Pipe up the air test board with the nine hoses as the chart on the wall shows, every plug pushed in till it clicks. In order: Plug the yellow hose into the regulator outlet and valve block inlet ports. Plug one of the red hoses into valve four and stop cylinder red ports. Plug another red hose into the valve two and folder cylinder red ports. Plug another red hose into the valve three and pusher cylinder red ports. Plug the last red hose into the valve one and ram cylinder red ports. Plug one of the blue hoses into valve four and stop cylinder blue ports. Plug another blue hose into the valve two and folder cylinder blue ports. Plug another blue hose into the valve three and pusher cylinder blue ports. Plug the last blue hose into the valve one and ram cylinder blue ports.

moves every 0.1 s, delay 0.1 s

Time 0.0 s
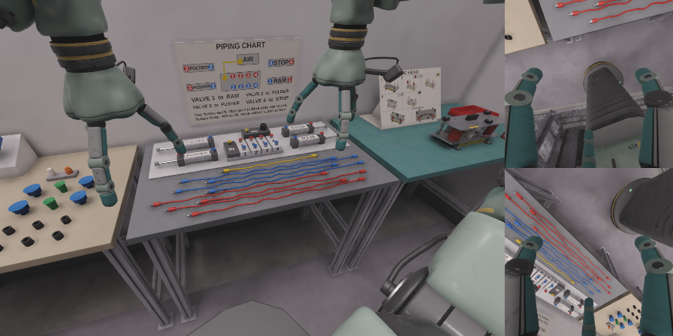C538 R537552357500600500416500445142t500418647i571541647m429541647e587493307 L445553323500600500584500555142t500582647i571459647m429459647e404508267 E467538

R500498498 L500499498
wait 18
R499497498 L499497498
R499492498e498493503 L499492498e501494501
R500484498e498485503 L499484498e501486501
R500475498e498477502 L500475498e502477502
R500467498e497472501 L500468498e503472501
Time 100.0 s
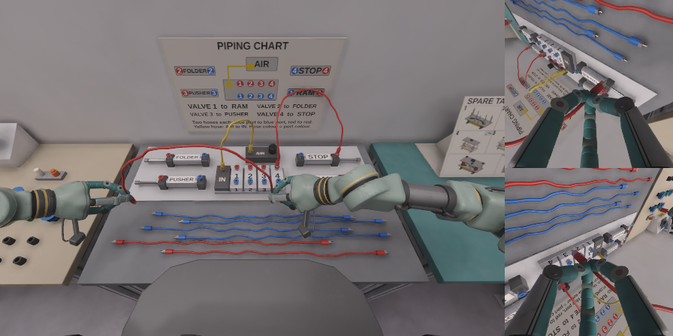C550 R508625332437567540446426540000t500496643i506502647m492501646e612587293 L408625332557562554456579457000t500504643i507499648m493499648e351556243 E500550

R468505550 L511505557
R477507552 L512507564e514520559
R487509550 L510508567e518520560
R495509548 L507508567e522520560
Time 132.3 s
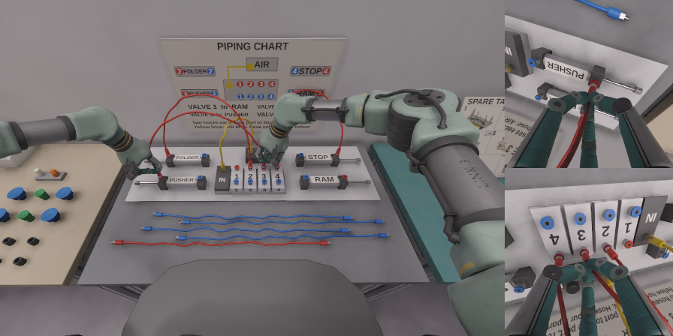C550 R508640378479597514421474555000t500497642i507501647m494502648e569558324 L414639366519596519432527432002t500507647i506496647m490494649e374554296 E500550

L501511497t500490495i490507494m515509492
L500513497i489507493m517510491
L500515497t500489494i488508492m518510490
R501501499 L499517497t500488494i487509491m519511489
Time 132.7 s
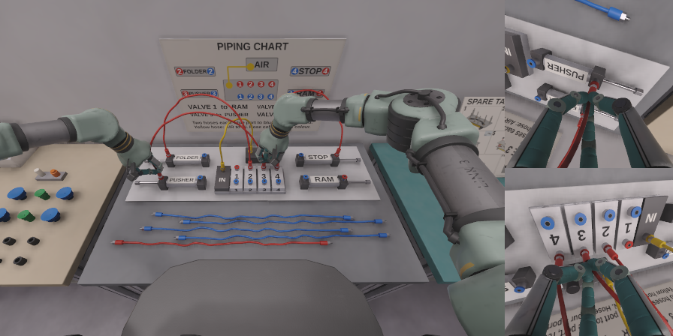C550 R508640378479597515421474555000t500497642i507502647m494502648e569558325 L414640366519596519432527432001t500507647i506496647m490494649e374555297 E500550

L500514498t500487493i485509490
L499514498t500487493i484510490m521512488
Lt500486493i483511489m522513487e505503505
Lt500486492i482511488m523514486
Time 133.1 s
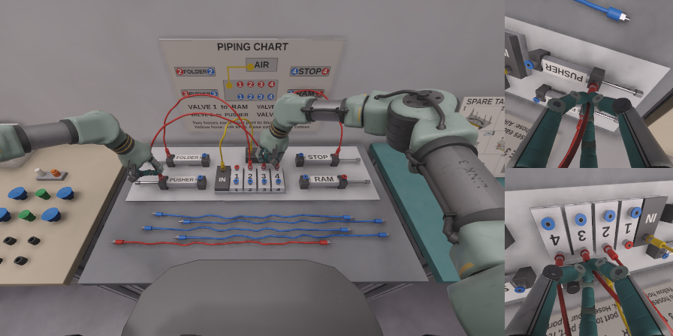C550 R508640378479597515421474555000t500497642i507502647m494502648e568558325 L413642366519596519432527432001t500506647i506495647m490493648e374556297 E500550

L500513498t500485491i481512487m524514485
Lt500484491i480512486m524515484
Lm525515484
Lt500483490i478513484m526516482
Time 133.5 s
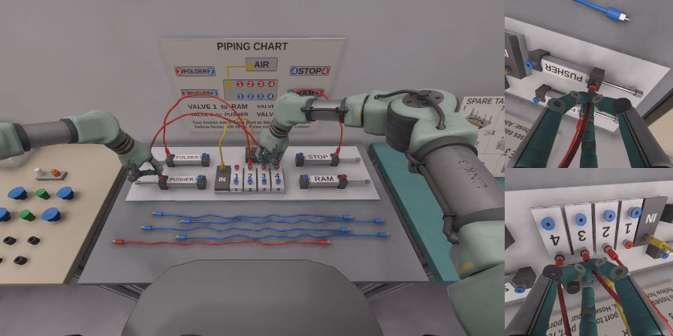C550 R508640378479597515421474555000t500497642i507502647m494502648e568558325 L413641366519596519432527432000t500506646i506496647m490494648e374554298 E500550

L500512498t500482489m527516481
R501504500e496499501 L500507499t500481489i477514483m528517481
R501506500e496502501 L500501500t500481488i476515481m529517479
R501504500 L500497500t500480487i475515480m530518478
R501500499i464482466m537481465 L500495500
R502499498t500511493i472486477m528485476 L501495500t500486491i481511486m523513484
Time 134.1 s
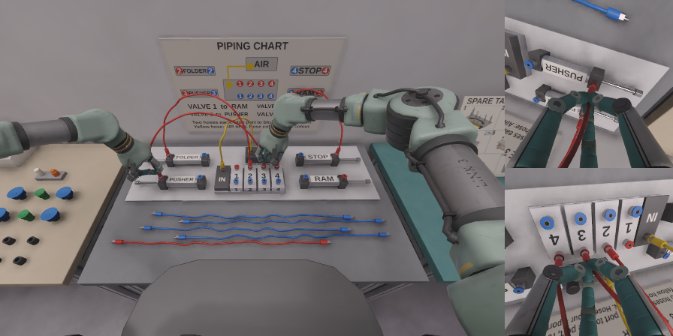C550 R508640378478597515421474555000t500497641i507502647m494502648e568557325 L414640366519596518432527432000t500506647i506496647m490494648e374554297 E500550

R502499497t500498501i490497492m509496492 L500497499t500499497i495503495m508505494
Rt500489505i505505499m495505499 Lt500508500i506497500m498499498
Rt500488505i507506499m493506499 Lt500509500i508495500m496498498
Rt500490504i506506499m493507499 Lt500509501i508495501m496497499
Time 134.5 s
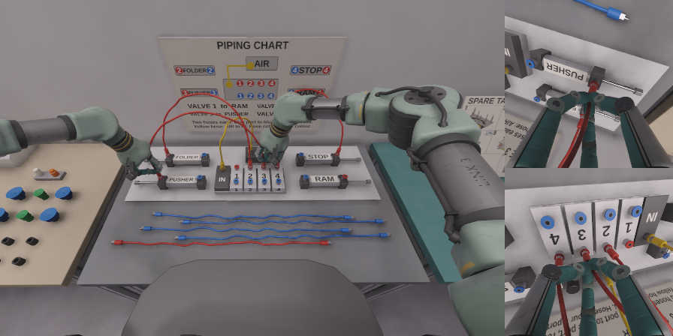C550 R508639377479597514420474555000t500494642i509503647m492503647e569556324 L414640365519596518432526431002t500508646i507496646m490495647e374553296 E500550

Ri504505500m494506500 Li504497501
Ri501502500m498502500 Lt500501500m499499500
Rt500497500i502501501m498501501 Lt500502500i502499500m498498500
R502498498 L501498498i502499500
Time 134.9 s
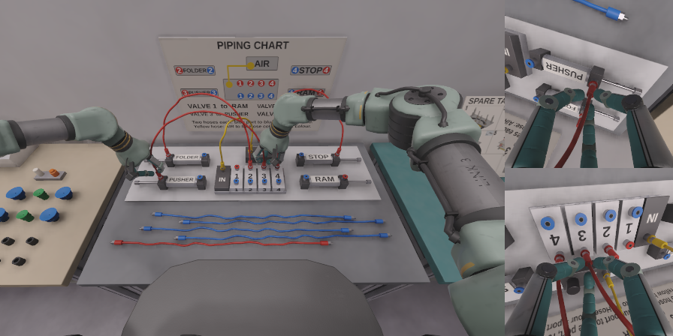C550 R508640377479597514420475555018t500484646i514509646m485509646e569556324 L413640365519596518432526431017t500517646i514492647m486492646e374553296 E500550

R504498497 L499497496m498499501
R507496495 L497496493
R510494492 L493494490
R515489488 L489489486
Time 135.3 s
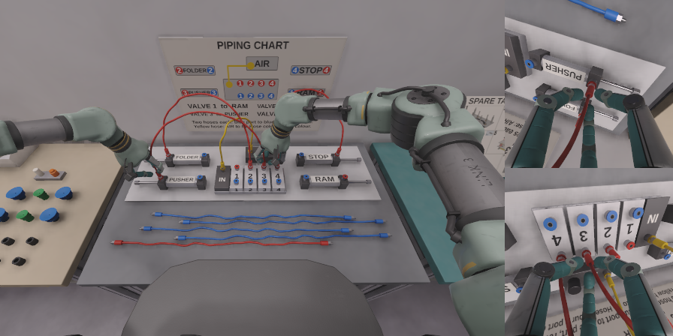C550 R510639376479597514420475555020t500482646i516509647m485509647e571555323 L412639363519596518432526432021t500518647i516491647m484491647e373553294 E500550

R520483484 L485483481
R523477472500499498500 L483477472500501502500
R523474460499498496500 L483474463498503504500
R517479448497495491500 L488478457496507509500
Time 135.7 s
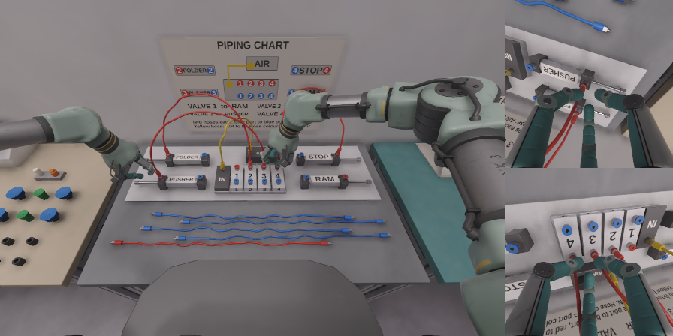C550 R515634370480597514420475555020t500482646i516509647m484509647e577552321 L408634357518597518432526432021t500518647i516491647m484491647e369550289 E500550

R510487441495492486500 L494485455494510514500
R504494438494490483500e483470503 L499493456493513517500
R503498438493489481500e475472505 L501498458492514518500
R507499441493490481500 L501500461492514518500
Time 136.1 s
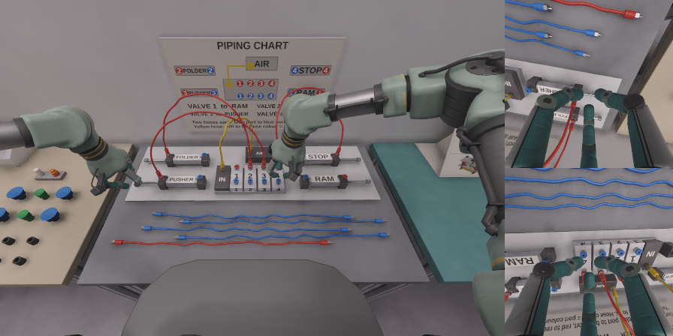C550 R519630352493599509413490548020t500482646i516509647m484509647e581541321 L405630343505599511422511439021t500518647i516491647m484491647e364546283 E500550

R511500444493490481500 L502499464492514518500
R516499451494490481500 L502498467492514519500e510496515
R519499457494489481500 L502498469492514519500e513497518
R521499463494489481500 L501499470492514519500e513499519
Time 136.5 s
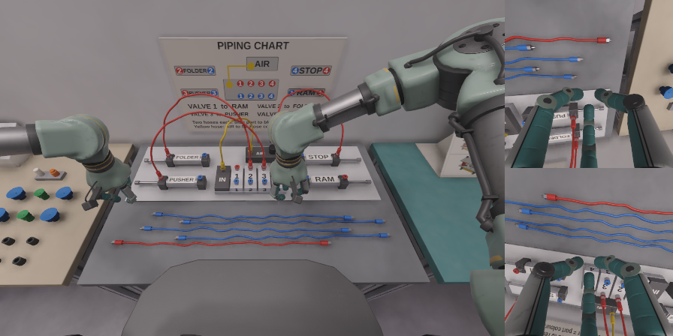C550 R523630334514599502408512538020t500482646i516509647m484509647e573533321 L404630331486599503413489453021t500518647i516491647m484491647e366543284 E500550

R522501465494489481500 L500500471492514518500e515500520
R522503466494489481500e476503505 L500503472492514518500e515505521
R521508466494489481500e476513506 L501508472492514518500e516512524
R522518466494490481500e475525508 L501517472492513519500e519521525
